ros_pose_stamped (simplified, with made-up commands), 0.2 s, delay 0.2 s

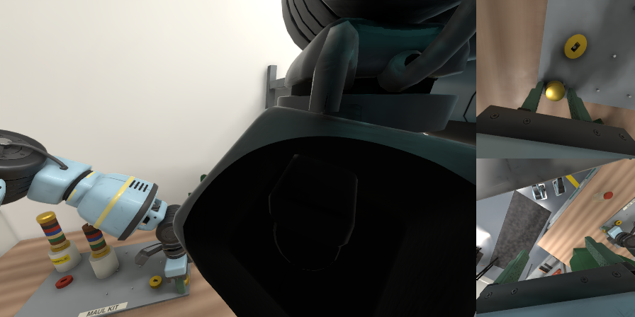R 299 13 373, 0 0 -100, 0 100 0, 110. L 438 303 22, 0 0 -100, 84 54 1, 47. Base. Camera 197 33 522, 88 34 -34, 36 -93 0
right_pose: {position: {x: 0.2986, y: 0.0125, z: 0.3733}, orientation: {x: 0.000, y: 1.000, z: 0.000, w: 0.001}}
right_gripper: {position: 0.1100}
left_pose: {position: {x: 0.4379, y: 0.3031, z: 0.0225}, orientation: {x: 0.480, y: 0.877, z: 0.003, w: 0.001}}
left_gripper: {position: 0.0469}
base: {forward: 0.0000, left: 0.0000, turn_left: 0.000}

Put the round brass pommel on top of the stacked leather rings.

right_pose: {position: {x: 0.2985, y: 0.0126, z: 0.3733}, orientation: {x: 0.000, y: 1.000, z: 0.000, w: 0.000}}
left_pose: {position: {x: 0.4377, y: 0.3029, z: 0.0225}, orientation: {x: 0.480, y: 0.877, z: 0.003, w: 0.002}}
left_gripper: {position: 0.0229}
